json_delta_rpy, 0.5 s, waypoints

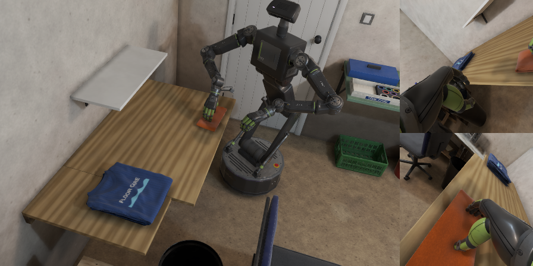R 467 -58 28, 1 -1 -100, 84 54 0, 85, tips 15 -4 124, 21 96 125, 4 97 125, -13 97 122, -28 98 106. L 479 241 138, 42 -11 -90, -87 23 -44, 36, tips 15 -21 124, 21 -72 125, 4 -72 125, -12 -73 122, -28 -75 109. Base. Camera 1652 1171 1327, -51 -57 -65, -78 62 7

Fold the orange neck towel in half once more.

{"right": {"position": {"x": -3.3, "y": 4.5, "z": -1.1}, "rotation": {"roll": 0.1, "pitch": 0.2, "yaw": 0.0}, "thumb": {"thumb_x": 1.7, "thumb_y": 0.5, "thumb_z": 0.1}, "index": {"index_x": 0.4, "index_y": 0.5, "index_z": 0.1}, "middle": {"middle_x": 0.0, "middle_y": 1.0, "middle_z": 0.0}, "ring": {"ring_x": 0.0, "ring_y": -0.5, "ring_z": 0.6}, "little": {"little_x": 0.3, "little_y": -0.4, "little_z": -0.3}}, "left": {"position": {"x": 0.3, "y": -0.3, "z": 0.0}, "thumb": {"thumb_x": -0.1, "thumb_y": -0.2, "thumb_z": 0.0}, "index": {"index_x": 0.0, "index_y": 0.1, "index_z": 0.0}, "middle": {"middle_x": 0.0, "middle_y": -0.5, "middle_z": 0.0}, "little": {"little_x": 0.1, "little_y": -0.1, "little_z": 0.0}}, "base": {"forward": -0.1, "left": -0.1, "turn_left": 0.0}}
